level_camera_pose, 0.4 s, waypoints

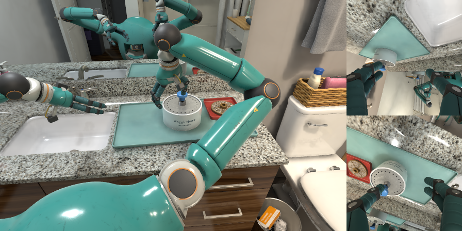R -13 376 624, 2 96 29, -86 16 -48, 84, tips 0 -51 146, 12 50 147, -12 51 147. L -296 392 609, 54 62 57, -77 9 63, 92, tips 0 55 146, 12 -54 147, -12 -54 147. Base. Camera 581, -1 59 81, 100 1 0
R497594406502596529414516452084t500500500i500500500m500500500 L426598402554562557423509563092t500500500i500500500m500500500 B500500500

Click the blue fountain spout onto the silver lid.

done
